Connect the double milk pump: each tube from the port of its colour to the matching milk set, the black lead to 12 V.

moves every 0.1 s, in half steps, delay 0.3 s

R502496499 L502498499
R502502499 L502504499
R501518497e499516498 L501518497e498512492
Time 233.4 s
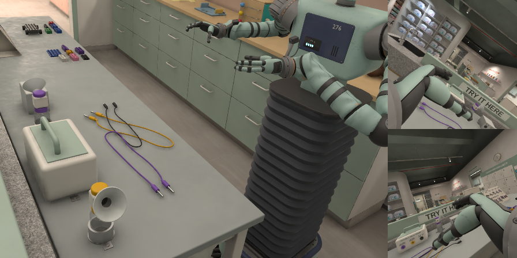C531 R513600609461527412411463527081t513490603i518589604m503590605e614597676 L545585499407508537538506592081t513510603i518411604m503411605e646611461

R501534497e499532498 L501534497e494526488
R501544497e499538498 L501548497e494540488
R501546497e499534498 L499546498e495540491
R502540499e500528500 L501538497e494538492
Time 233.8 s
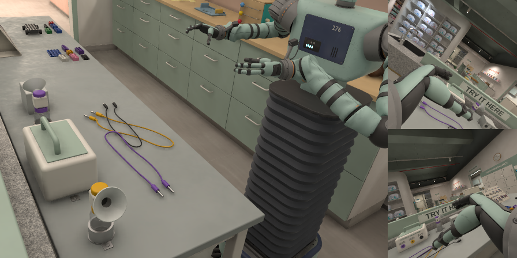C531 R513604609461527412411463527081t513490603i518589604m503590605e614601676 L545590499407508537537506593081t513510603i518411604m503411605e646614460

R503530501e500526500 L502530499e490536489
R503516501e500522500 L503518501e486528489
L503502501e491510491
L504494500
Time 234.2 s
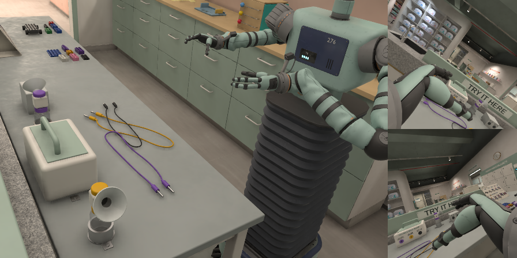C531 R513614609461527412411463527081t513490603i518589604m503590605e614608675 L545600498407508537538506593081t513510603i518411604m503411605e645623458

hold
hold
hold
B502499502
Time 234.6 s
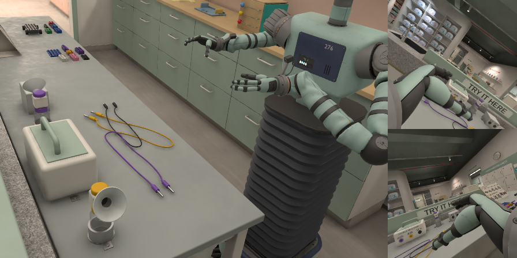C531 R513615609461527412411463527081t513490603i518589604m503590605e614609675 L545600499407508537538506592081t513510603i518411604m503411605e643624456

B508495508
B517489517
B528483527
B537478536
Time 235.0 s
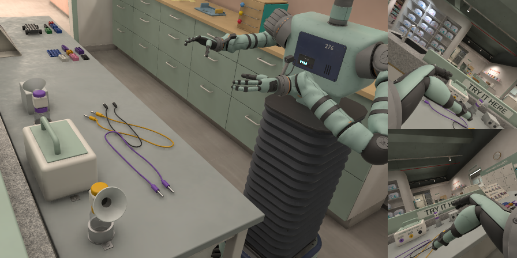C531 R513614608462527412411463527081t513490603i518589604m503590605e614609675 L545600498407508536537506593081t513510603i518411604m503411605e643624456

B545474544
B551471549
B554469552
B555468553
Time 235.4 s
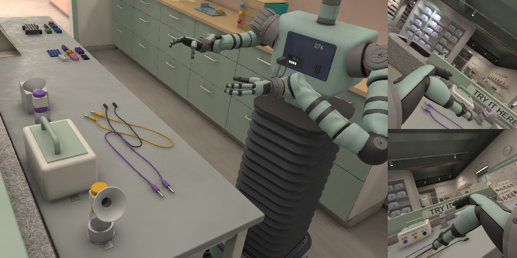C531 R494614594470527408409463519081t513490603i518589604m503590605e592610670 L537600487404508528528506596081t513510603i518411604m503411605e639624455

B554469553
B551471550
B546473545
B539477538
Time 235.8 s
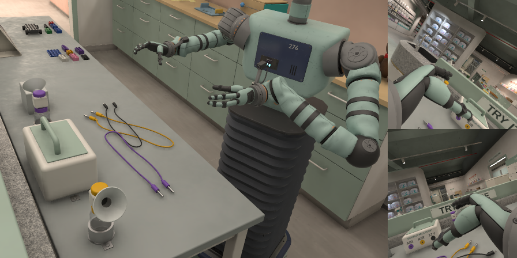C531 R460615560487527405407463502081t513490603i518589604m503590605e540609652 L521601463401508510511506599081t513510603i518411604m503411605e628624449

B531482529
B520488519
B509494510
hold
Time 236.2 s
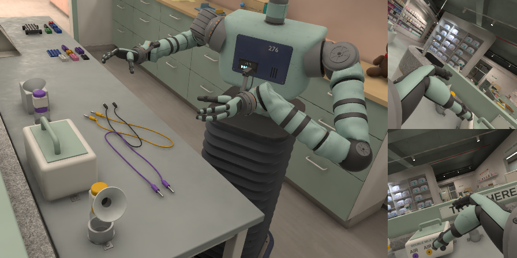C531 R443615537498527404407463492081t513490603i518589604m503590605e516609639 L514601447400509499500506600081t513510603i518411604m503411605e623624446

hold
hold
hold
hold
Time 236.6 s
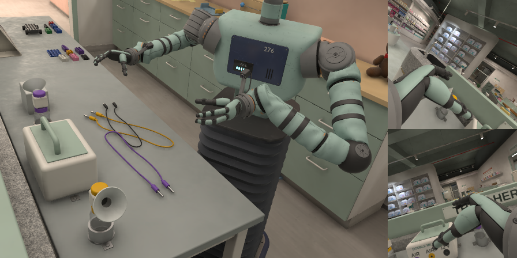C531 R441614532500527404408463489081t513490603i518589604m503590605e507608633 L515600444400508497497506600081t513510603i518411604m503411605e622624445

hold
hold
hold
R505494502t500501500i500499500m500499500 L505494502t500499500i500501500m500501500
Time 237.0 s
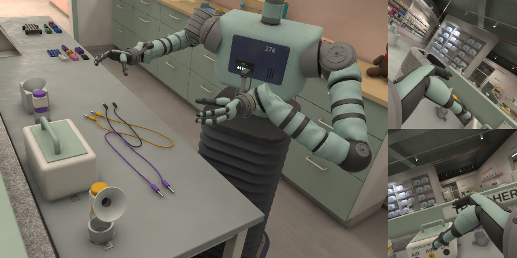C531 R440615531500527404408463489081t513490603i518589604m503590605e507609633 L514601444400508497497506600081t513510603i518411604m503411605e621624445

R503492501t500506501i500494501m500493500 L503494501t500494501i500506501m500507500
Rt500511501i500488501m500488500 Lt500489501i500512501m500512500
Rt500515501i500486501m500488500 Lt500485501i500514501m500512500
Rt500513500i500488500m500488500 Lt500487500i500512500m500512500
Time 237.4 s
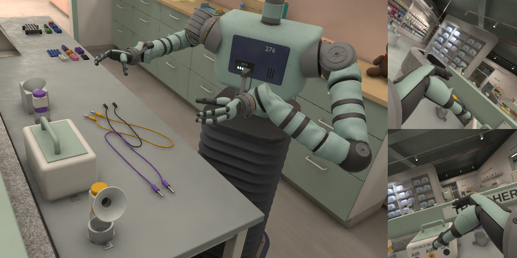C531 R441615532500527404408463489081t513490603i518588605m503589605e507609633 L514600444400508497497506600081t513510604i518412605m503411605e621624445

Rt500512500i500489500m500488500 Lt500489500i500511500m500512500
Rt500512500i500489500m500488500 Lt500488500i500511500m500512500
Rt500513500i500489500m500488500 Lt500487500i500511500m500512500
R504496500t500505500i500497500m500499500 L504496500t500494500i500503500m500502500
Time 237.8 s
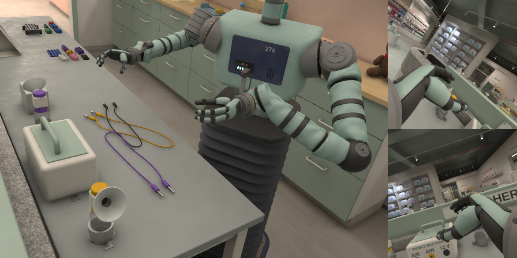C531 R440614532500527404408463489055t513506605i518573606m503574605e507609633 L514600444400508497497506600055t513494605i518427606m503426605e621624444

R504494500t502522495i500486497m500493498 L504494500t502477494i500514497m500507498
Rt500501500i500496500m500496500 Lt500499500i500504500m500504500
Rt500501500 Lt500493498i500507498m500504499
Rt500503500i500497500m500498500 Lt502479491i499517494m500510497
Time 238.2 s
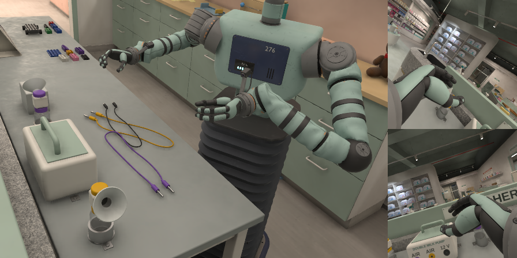C531 R441614532500527404408463489031t513519604i518561605m503564605e507609633 L514600444400508497497506600030t513480604i518439605m503436605e621624444

Rt500497501i500501500m500499500 Lt500501500i500501500m500501500
R499500498503500501500m500499500 Lt499509502i500494502
R493518495514500506500 Lm500496502
R482546487536496513500
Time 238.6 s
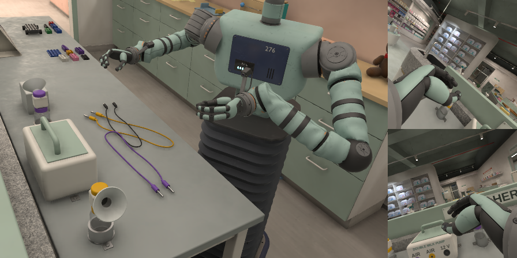C531 R441614532500527404408463489021t513524604i518556605m504559605e507609633 L514600444400508497497506600005t514466600i517452602m503444603e621624444

R468574481558492522500e445512485 Lt500503501
R456596484578486530500e432518476 Li500499500
R449606492594476535500e420514471
R446600505601468540500e415508465
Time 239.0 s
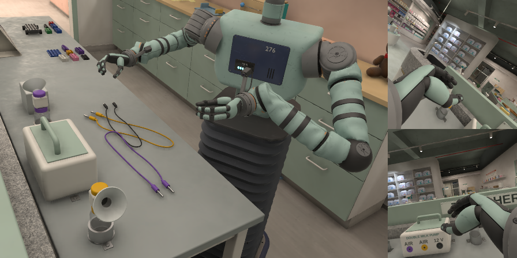C531 R438622530499545411411459480026t513520605i518558605m504559605e503609633 L515600444400508497497506600025t512479604i517442605m503442605e621624444

R446582518601462540500e417504461
R447558529594458535500e422498461
R453534531580460529500e435492466
R466514526560468521500e452492473
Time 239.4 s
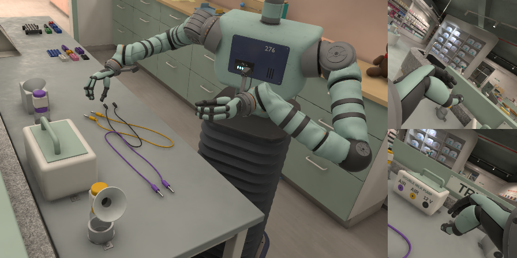C531 R426647531493591460431466436026t513520605i518558605m504559605e486612626 L514600444400508497497506600026t513480604i518442605m503441605e621624444

R480504517536480513500e471492483
R493498508516492505500e487498493
Re496500497
hold
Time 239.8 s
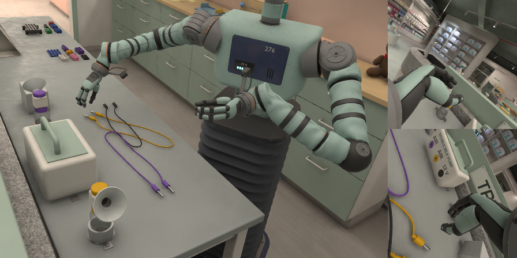C531 R415655538478597509457499410026t513520605i518558605m504559605e471611618 L514600443400508497497506600026t513480604i518442605m503441605e621624444

hold
R505512511496502493500
R508526521494502488500
R513540529489500483500
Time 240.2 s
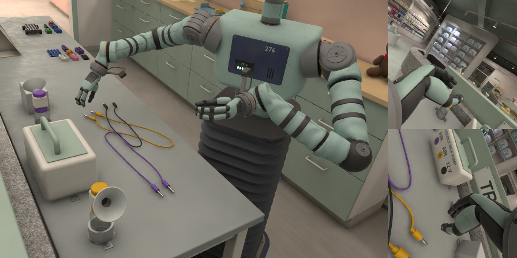C531 R415654539477597511458500409026t513520605i518558605m504559605e471611618 L514600444400508497497506600026t513480604i518442605m503441605e621624444

R515550535488500477500
R515550535488502477500
R512544528491502482500
R507536519495500489500
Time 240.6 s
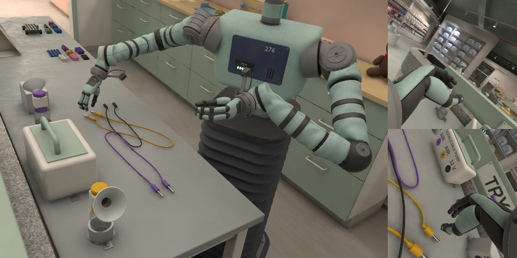C531 R417662543488599505458500409026t513520605i518558605m504559605e474612620 L514600444400508497497506600026t513480604i518442605m503441605e621624444

R505530509497500495500
R504528503
R502524499
R502512499
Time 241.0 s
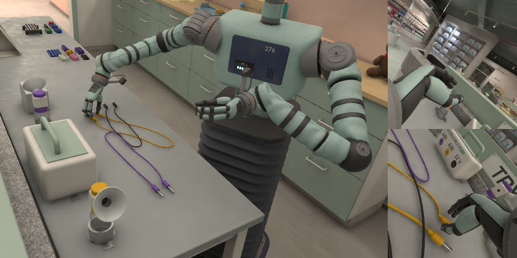C531 R419672548500600499457499410026t513520605i518558605m504559605e478615621 L514600444400508497497506600026t513480604i518442605m503441605e621624444

hold
Rt500501500
hold
hold
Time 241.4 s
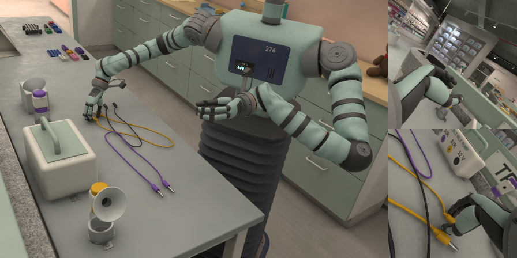C531 R419675548500600499457499410026t512520605i518558605m504559605e478617620 L515600444400508497497506600026t513480604i518442605m503441605e621624444

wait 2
R501504502t500505500i500496500m500495500
R499502503
Rt500505500i500495500m500495500
Rt500506500i500495500m500495500
Ri500495500m500495500
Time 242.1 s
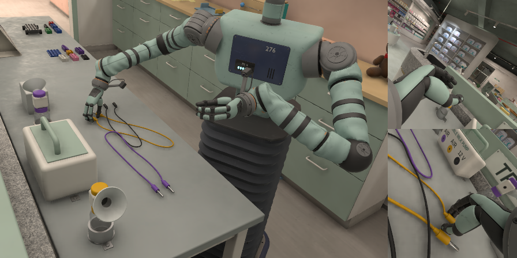C531 R419675548500600500457500410023t512521605i518557605m504557605e478617620 L515600444400508497497506600026t513480604i518442605m503441605e621624444

Rt500507499
Rt500513497i500494498m500497499
Rt503533486i499482492m500491496
Rt506545472i498473484m501485492
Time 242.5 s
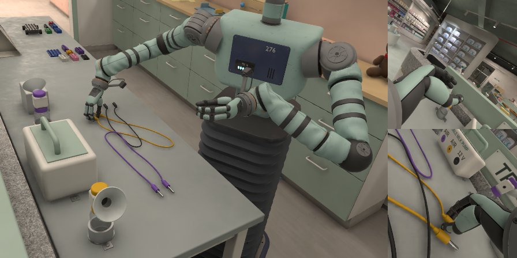C531 R419675548500600500457500410016t513522605i518551605m504551605e478617620 L515600444400508497497506600026t513480604i518442605m503441605e621624444

Rt505538478i498476487m501487493
Rt504531484i497480490m499489494
R500500500t504529486i498481491
R500488500t503526488i498484492m498490495
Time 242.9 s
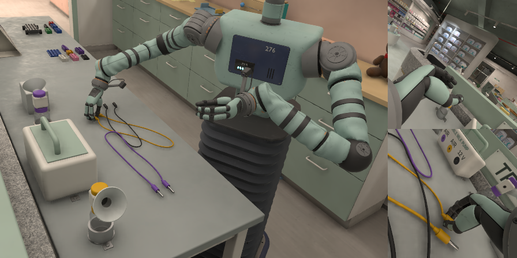C531 R419675548500600499457500410007t513528604i519548604m507549605e478617620 L515600444400508497497506600026t513480604i518442605m503441605e621624444

R500474500t503521491i499487494m501493497
R503464501t502516494i501489496m501496498e499486507
R504460500t501513496i503490497
R504462500t500512496i500491497m500496498
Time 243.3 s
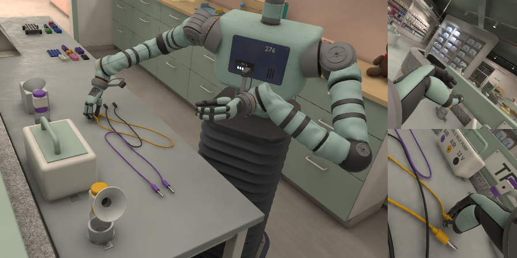C531 R419673548500600499457500410008t513528604i514549605m503548604e478615620 L514600444400508497497506600026t513480604i518442605m503441605e621624444

R503468501t500511496i499490496
R502482499t500512496
R502492499t501516494i499488495m501494497
Rt502524490i499485493m501492496
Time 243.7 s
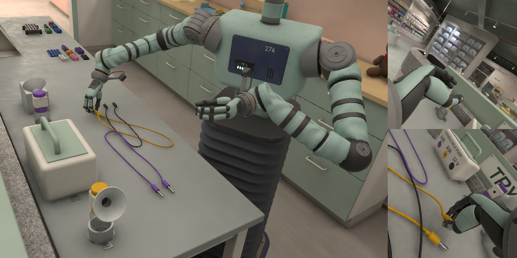C531 R419667548500600499457499410009t513527604i518549605m503549605e477612622 L514600444400508497497506600026t513480604i518442605m503441605e622624444

Rt503527488i499483492m501491496
Rt503529487i499481491
Rm500490496
Rt503528487
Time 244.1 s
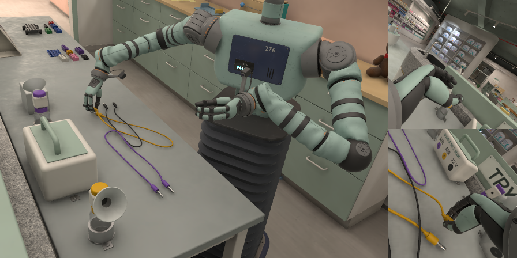C531 R419665548500600499457499410008t513528604i517548605m504549604e477611622 L514600444400508497497506600026t513480604i518442605m503441605e621624444

Rt503525489i498485493m500491496
Rt503520492i498488495m500493497
Rt503516495i497491497m500495498
R504494498500498500500t503511497i496494498m500496498
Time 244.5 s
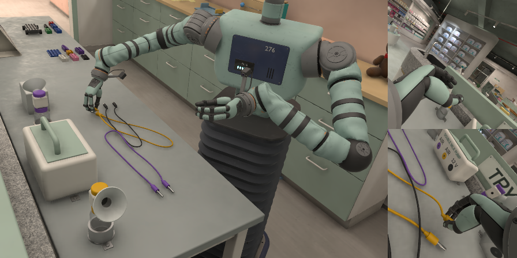C531 R419665548500600499457499410008t512528604i519547605m504549605e477611622 L514600444400508497497506600026t513480604i518442605m503441605e622624444

R511486490503492501500t502509497i498495498m500497498
R520476477504486500500t501507498i499496498m500498499
R531464460507480501500t501506498i500495498m500498499
R540456446510472502500t501511497i500492497m500496499
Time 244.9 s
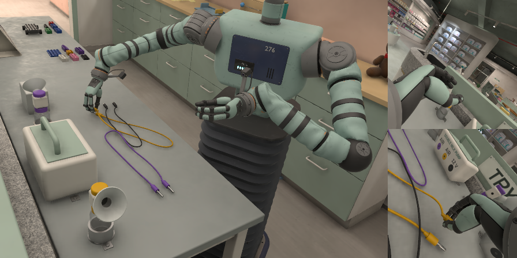C531 R420664547500600500459500409009t513527604i517549605m504549605e476610622 L514600444400508497497506600026t513480604i518442605m503441605e621624444

R545458439512468501500t502518493i499487494m500493497
R547464433511466499500t503526489i499482492m500491496
R548476431511464499500i499483492e441476454
R548488431511464499500e441482445
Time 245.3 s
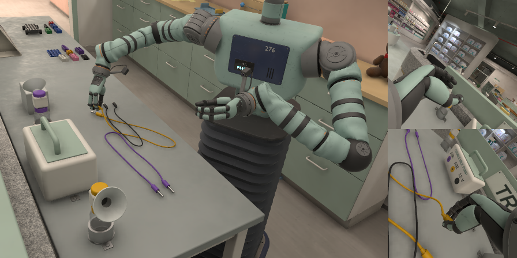C531 R428657536498600507478507403009t514527604i518549605m504549605e467603619 L514600444400508497497506600026t513480604i518442605m503441605e621624444

R546496432511466499500t502525489e441482438
R545500430511466499500t500523490m501495497e442486426
R545502430511464499500t499521492i503486495m501496498
R546504432509464500500t499519493i503487495
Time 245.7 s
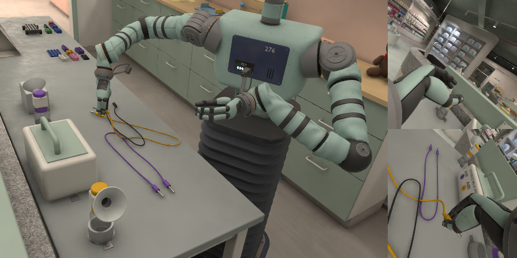C531 R436654523496599515501515401007t515528604i514549604m503547604e457599611 L514600444400508497497506600026t513480604i518442605m503441605e621624444

R544508428510466502500t499517494i502488496
R541514423511466499500t499515495i500490496m500496498e472546404
R534526417508468498500t499513496i500491497e486568397
R524536416507472501500t499511496i500493497m500497498
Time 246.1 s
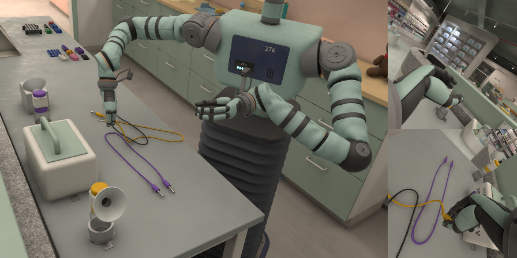C531 R445656508491597522527524407008t514528604i517549605m504548605e445596594 L514600443400508497497506600026t513480604i518442605m503441605e621624444

R505532426504482500500t500511497
R484522443503490501500i500492497m500496498
R474512462t502517494i499489496m500493498
R472506476498498501500t503524491i499485494m500492497
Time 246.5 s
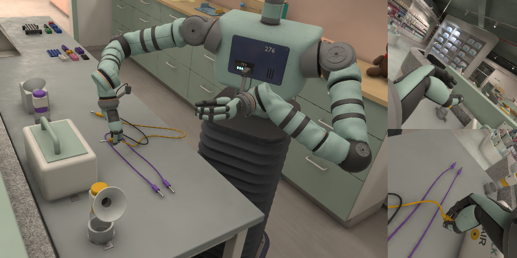C531 R451663490485595527547530417009t512527604i518548605m504549605e441608571 L514600443400508497497506600026t513480604i518442605m503441605e621624444

R483502488i499486494
Rt503522492
Rt502518493i499489495m500494497
Rt502514495i499492497m500495498
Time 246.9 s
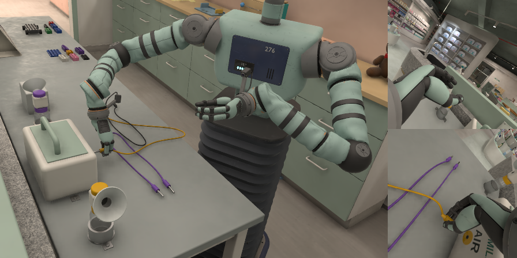C531 R445666482485595527550531419008t512527604i517548605m503549605e442613560 L514600444400508497497506600026t513480604i518442605m503441605e621624444

Rt502511497i499494498m500496499
Rt502510497i500494498
Rt501509497i500494498
Rt501508498i500495499m501497499
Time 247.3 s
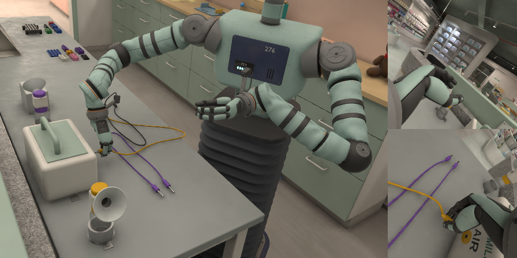C531 R445666482484595527550531419009t512527604i517548605m503549605e442613560 L514600444400508497497506600026t513480604i518442605m503441605e621624444

Rt500507498
Rt501509498i500494498m501497498
Rt501508498i500495498m500497498
R500496500500498500500t501507498i500496498
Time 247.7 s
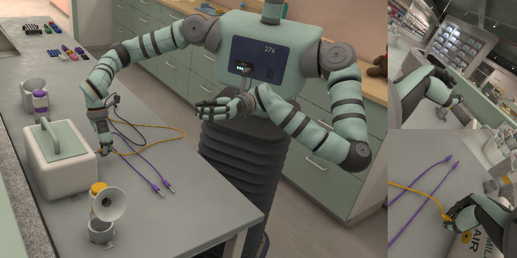C531 R445666482484595527550531419010t513526605i518548605m503549605e442613560 L514600444400508497497506600026t513480604i518442605m503441605e621624444

R495496498501496497500
R494496496503494496500t501510498i499494498
R495496496503494496500t501515496i499492497m500495498
R495496496501494497500t502519493i499489495m500494497
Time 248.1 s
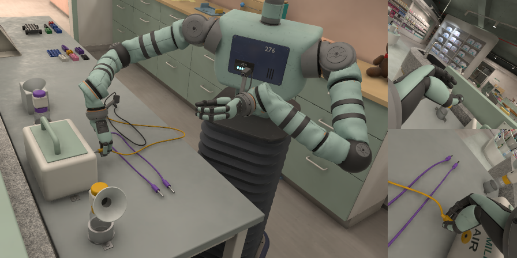C531 R444666481485595527551531420010t513526605i518548605m503549605e442613559 L514600444400508497497506600026t513480604i518442605m503441605e621624444

R494496496502494499500t502517494
R492496497t501514496i500492497m500495498
R493496495t501512496
R492496493t501513496i499491497
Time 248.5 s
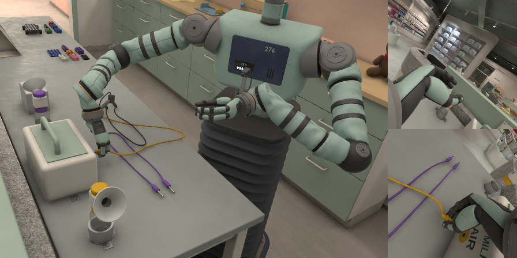C531 R442666480486595527555530422009t513527605i518548605m503548605e442613557 L514600443400508497497506600026t513480604i518442605m503441605e621624444

R493496495i499492497m501496498
Rt501512496
Rt501510497i500494498
hold
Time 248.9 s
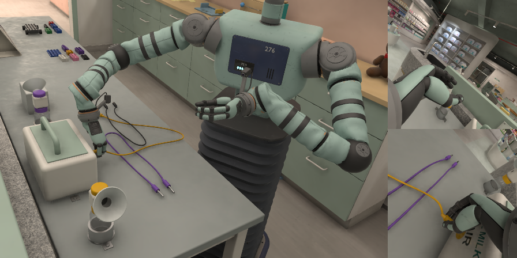C531 R440666479486595528556531423009t513527605i518548605m503549605e442613555 L514600444400508497497506600026t513480604i518442605m503441605e621624444

Rt501512496i500493497
Rt502513496i499492497
Rm500495498
Rt502516495i499490496m500494498
Rt502517495i499489496
